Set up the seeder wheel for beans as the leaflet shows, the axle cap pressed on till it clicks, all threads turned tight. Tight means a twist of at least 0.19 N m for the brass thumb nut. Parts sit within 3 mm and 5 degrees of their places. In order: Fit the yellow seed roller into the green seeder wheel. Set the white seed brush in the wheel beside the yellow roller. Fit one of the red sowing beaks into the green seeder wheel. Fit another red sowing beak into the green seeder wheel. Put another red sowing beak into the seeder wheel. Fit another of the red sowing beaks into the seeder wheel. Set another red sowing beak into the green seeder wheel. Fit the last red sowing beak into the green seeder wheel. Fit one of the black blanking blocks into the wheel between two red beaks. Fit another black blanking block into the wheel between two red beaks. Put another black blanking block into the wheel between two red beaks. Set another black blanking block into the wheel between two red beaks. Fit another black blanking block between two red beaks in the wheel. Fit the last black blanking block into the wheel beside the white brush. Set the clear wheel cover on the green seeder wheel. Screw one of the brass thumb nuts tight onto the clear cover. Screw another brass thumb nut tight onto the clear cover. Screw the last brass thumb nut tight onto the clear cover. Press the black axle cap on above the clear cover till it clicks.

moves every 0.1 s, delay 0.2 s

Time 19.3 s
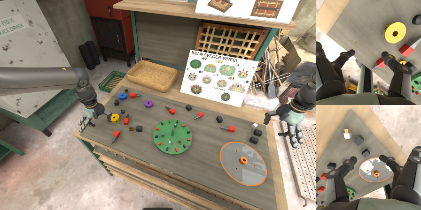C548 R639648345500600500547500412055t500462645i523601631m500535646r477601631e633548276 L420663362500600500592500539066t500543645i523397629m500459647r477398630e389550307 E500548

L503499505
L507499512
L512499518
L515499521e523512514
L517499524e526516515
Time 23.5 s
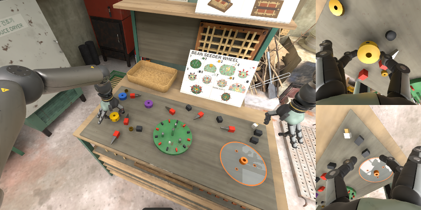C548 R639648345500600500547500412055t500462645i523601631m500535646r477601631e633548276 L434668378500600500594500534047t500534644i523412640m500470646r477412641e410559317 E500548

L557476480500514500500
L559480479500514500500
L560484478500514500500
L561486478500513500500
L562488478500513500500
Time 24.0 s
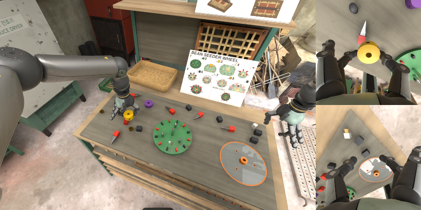C548 R639648345500600500547500412055t500462645i523601631m500535646r477601631e633548276 L461654369500600501600500510047t500534644i523416643m500470646r477411640e416549319 E500548

L562490478500513500500
L563492477500514499500
L561494478500515499500
L554498481500514500500
L545501483500512500500
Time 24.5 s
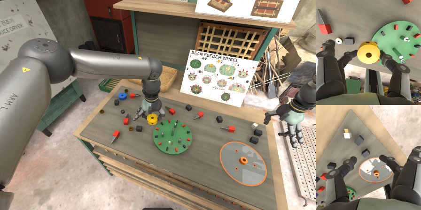C548 R639648345500600500547500412055t500462645i523601631m500535646r477601631e633548276 L494649358500600501599501485047t500534644i523417643m500470646r477411640e437546322 E500548

L530506488500510500500
L517509493500508499500
L507507496500505499500
hold
hold
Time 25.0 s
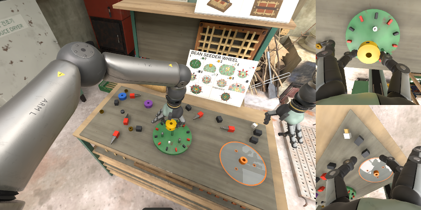C548 R638648345500600500547500412055t500462645i523601631m500535646r477601631e633548276 L516651351500600501593500463047t500534644i523417643m500470646r477411640e455548321 E500548

hold
L502499495501500500500
L505500492
L504501494
L500502497
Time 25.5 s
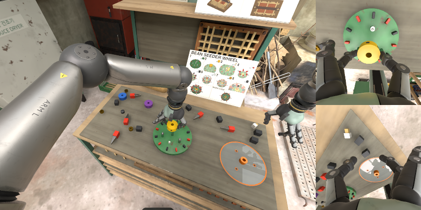C548 R638648345500600500547500412055t500462645i523601631m500535646r477601631e633548276 L517652350500600502593501462047t500534644i523417643m500470646r477411640e456548320 E500548

L498506499
L498510499
L499516499
L499521498
L499524498501500500500
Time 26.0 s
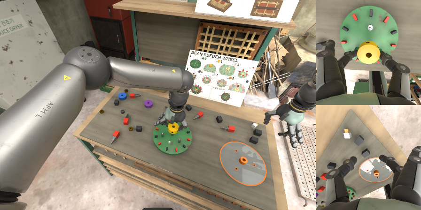C548 R638648345500600500547500412055t500462645i523601631m500535646r477601631e633548276 L518655349500600502593501462047t500534644i523417643m500470646r477411640e456550320 E500548

L499524499
L499520499
L499515499500500500500
L499507499
hold
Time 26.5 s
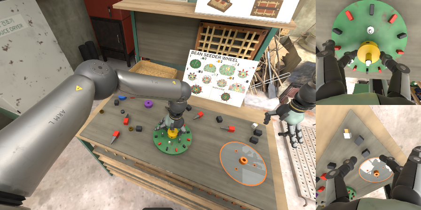C548 R638648345500600500547500412055t500462645i523601631m500535646r477601631e633548276 L518668349500600502593501462047t500534644i523417643m500470646r477411640e459559320 E500548

hold
R499503505t500501500i500502498m500498500r500502498 Lt500483496i500501500m500525492
R500509513t500505500m500495500 Lt500494499m500509498
R500514520t500508500m500492500 L498499499t500501500i500499500m500500501
R501517525500499500500t500511500m500490500e481518532 Lm500500501
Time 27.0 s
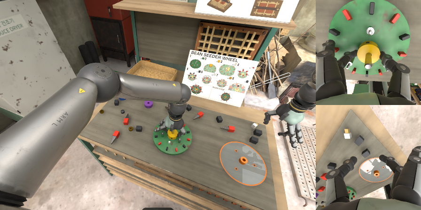C548 R639648346500600500547500412055t500462645i523601631m500535646r477601631e632548278 L518669349500600502593501462047t500534644i523417643m500469646r477411640e460560320 E500548

R501520528t500510500m500495500e475522537 Lt500501500m500500499
R501521528t500505500m500495500e469521539 L499499499t500501500i500501500m500500499
R500517525501500500500t500500501m500499500e469518534 Lt500503500m500498499
R500511517t500503499i500501499m500493498r500501499e474517525 Lt500505500i500494496m500495500r500496497
R500505508t500501500i500502498m500499500r500502498 L499498498i500489493m500495500r500493495
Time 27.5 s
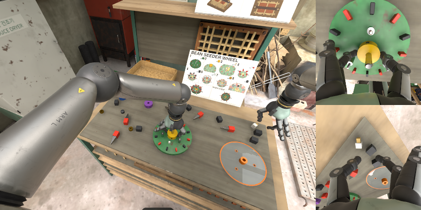C548 R640659361500600499548500412033t500473645i523600631m500524646r477600631e618557297 L517669349500600502593501462052t500537645i523417643m500467646r477411640e459559320 E500548

R499501501t500503500m500497500 Lt500502500i500485490m500497500r500490492
Rt500506499i500501499m500493499r500501499 Li500489492
Rt500501500i500503497m500499500r500503497 L499497499t500499500i500492493
Ri500504496m500503501r500504496 L499489499i500495496r500496497
Ri500504496r500504496 L497479499500499500500t500498500i500496496m500502500r500493494
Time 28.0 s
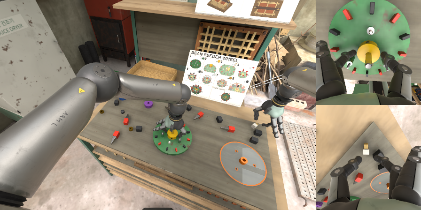C548 R640662365500600500548500412026t500476645i523599632m500520646r477599632e615560300 L518669349500600502593501462060t500540645i523403634m500462646r477404635e459559320 E500548

Rr500503498 L492467500500497500500t500495500m500505500
L485459503500496500500t500492500i500499499m500508500
Rm500501500r500503497 L469457507499495500500t500489500m500510500r500498498
L454461510499494500500t500498500m500504500
L442470514499493500500t500490498i500504503m500514497r500502501
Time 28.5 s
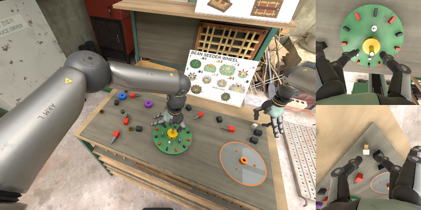C548 R640662365500600500548500412029t500476645i523599632m500522647r477601631e614560300 L513654350500600502594501466049t500535645i523398629m500468646r477398630e450548321 E500548

L437482515499494500500t500498500i500500501m500502500r500499499
L434489516499494500500t500496501i500499499m500501501
L435495515499495500500t500494499i500500501m500508498r500497498e456493493
L434500516500495500500t500500501i500499499m500499501r500496497e460496492
L434503516500494500500t500500501m500498501
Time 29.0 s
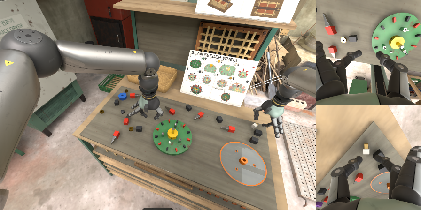C548 R640662365500600500548500412029t500476645i523599633m500523647r477602629e615560300 L485642358500600501597501476035t500528644i523399630m500476646r477401632e428541320 E500548

L435506515500494500500t500501501
L435508516500494500500
L439509515500494500500
L446509513500494500500r500498498
L459507509500495501500
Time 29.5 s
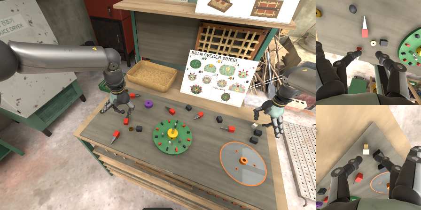C548 R640662365500600500548500412029t500476645i523599633m500523647r477602629e615560300 L451645367500600501599500487034t500527645i523398629m500476647r477399631e407541315 E500548

L471505506500496501500
L484503502500497500500
hold
L500499499
hold
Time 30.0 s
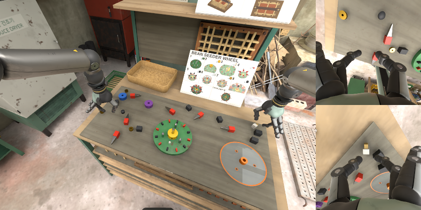C548 R640662365500600500548500412029t500476645i523599633m500523647r477602629e615560300 L431649372500600500600500496034t500527645i523398629m500475647r477399631e400544312 E500548

hold
hold
L499499499
R499498498
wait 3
R497508500500503500500
R496517503500506500500
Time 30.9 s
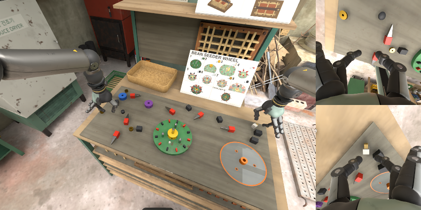C548 R641662365500600500548500412029t500476645i523599633m500523647r477602629e615560300 L431649372500600500600500496034t500527645i523398629m500475647r477399631e400544312 E500548

R497520502500505499500
R498518500t500501500m500498500
R499514498t500504500m500495500
R499508498m500495500
R499503498t500504500m500495500
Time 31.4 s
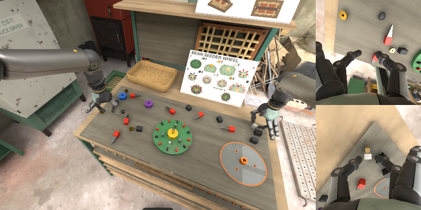C548 R640671366500600500542500409028t500476645i523599633m500522647r477602629e610568303 L431649372500600500600500496034t500527645i523398629m500475647r477399631e400544312 E500548

Rt500504500m500495500
Rt500504500
Rt500502500m500499499
Rt500506498i500502498m500489496r500498502
Rt500511495i500499501m500480491r500494505
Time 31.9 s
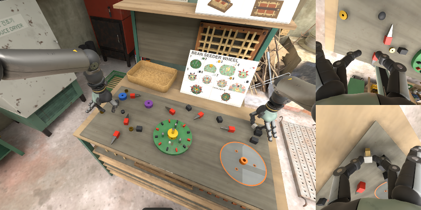C548 R640673367500600500542500409018t500481645i523599633m500517647r477602629e609569304 L431649372500600500600500496034t500527645i523398629m500475647r477399631e400544312 E500548

Rt500514494i500496503m500477489r500494505
Ri500495504m500479491r500494505
R498497497t500513495i500494504r500494505
R498490497i500494504r500493505
R495483497500499500500i500495503r500493505
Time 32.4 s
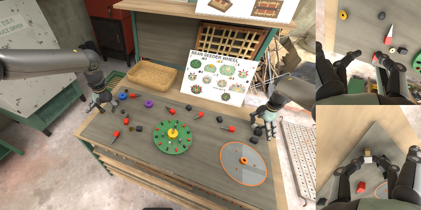C548 R640673367500600500542500409014t500482644i523594636m500514646r477596635e609569304 L431649372500600500600500496034t500527645i523398629m500475647r477399631e400544312 E500548

R484480494500495500500t500512495i500494503m500480491r500494504
R469480491500492501500i500494503r500494504
R455480487500490500500t500512496i500494503m500481492
R443480485500489500500i500494503
R438481484500490500500i500494503r500499500
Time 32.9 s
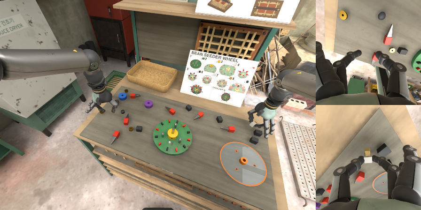C548 R631665364500600500550500413014t500482644i523585642m500514646r477586641e616561298 L431649372500600500600500496034t500527645i523398629m500475647r477399631e400544312 E500548

R436483484500490501500
R435484484500490501500m500482492r500499500
R436486483499491500500t500511496r500497501
R437488483499491500500m500483493r500496502e488493513
R435489484500491501500r500496502e484494516
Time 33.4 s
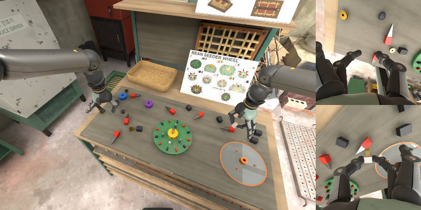C548 R598656357500600501565500424014t500482644i523578645m500514646r477584643e622553293 L431649372500600500600500496034t500527645i523398629m500475647r477399631e400544312 E500548

R437490484500491501500r500496502e480494519
R436490483499491500500e477496522
R436492483499491500500e473499524
R435495483500490501500e467501525
R437497484500490500500e463501526
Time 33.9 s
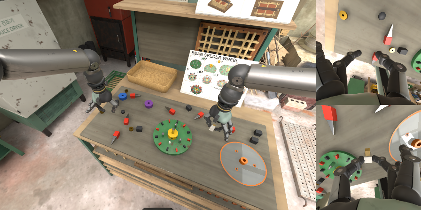C548 R560650347500600500578500438015t500482644i523578645m500514646r477578645e611550303 L431649372500600500600500496034t500527645i523398629m500475647r477399631e400544312 E500548

R436499484500490500500e457502527
R437504484500490501500e456505524
R439509485500490501500e453509522 Le504502502
R449516486500490500500e455513518
R461520490500491501500
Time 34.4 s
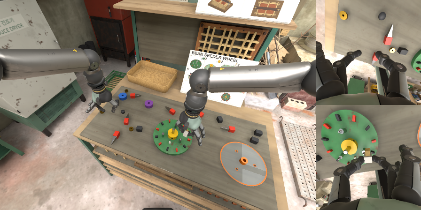C548 R526651339500600500589500454015t500482644i523578645m500514646r477578645e589551316 L431648372500600500600500496034t500527645i523398629m500475647r477399631e400543312 E500548

R478525493500493501500m500484493
R491521497500495501500
R498512498
hold
R501499499
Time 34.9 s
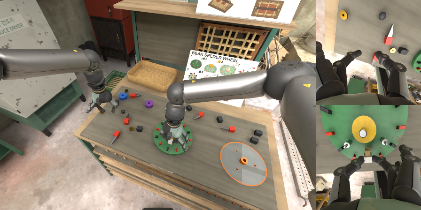C548 R514663336500600500593500464015t500482644i523578645m500515646r477578645e578559320 L432649372500600500600500496034t500527645i523398629m500475647r477399631e400543312 E500548

hold
hold
hold
R502500500
R503500500
hold
